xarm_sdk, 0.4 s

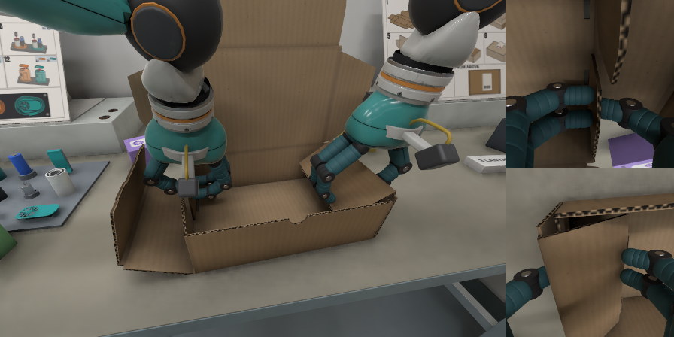R 446 -142 50, 11 12 -99, -21 97 10, 54, tips 0 -34 137, 12 36 138, -12 37 142. L 459 92 39, 30 14 -94, -18 98 9, 0, tips 0 12 129, 12 -4 130, -12 -4 129. Base. Head 0 33. Camera 195 0 253, 84 0 -55, 0 -100 0
right.set_servo_cartesian([446.2, -141.8, 49.9, 174.4, 7.5, -168.8])
right.set_gripper_position(362)
right.move_thumb(0.0, -34.4, 136.7)
right.move_index(11.5, 36.1, 138.4)
right.move_middle(-11.5, 36.6, 141.7)
left.set_servo_cartesian([458.7, 92.0, 39.2, 174.5, 18.8, -171.2])
left.set_gripper_position(0)
left.move_thumb(0.0, 11.5, 128.6)
left.move_index(11.5, -4.0, 129.6)
left.move_middle(-11.5, -3.5, 128.6)
base.move(0.0, 0.0, 0.0)
head.move(0.0, 33.2)

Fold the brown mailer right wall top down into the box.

right.set_servo_cartesian([448.4, -142.0, 52.5, 173.9, 2.4, -168.9])
right.set_gripper_position(374)
right.move_thumb(0.0, -36.3, 137.7)
right.move_index(11.5, 37.3, 140.2)
right.move_middle(-11.5, 37.6, 140.7)
left.set_servo_cartesian([457.9, 93.4, 31.4, 173.9, 18.4, -171.3])
left.move_thumb(0.0, -6.4, 117.6)
left.move_index(11.5, 9.9, 120.6)
left.move_middle(-11.5, 9.7, 120.5)
base.move(-0.1, -0.1, 0.0)
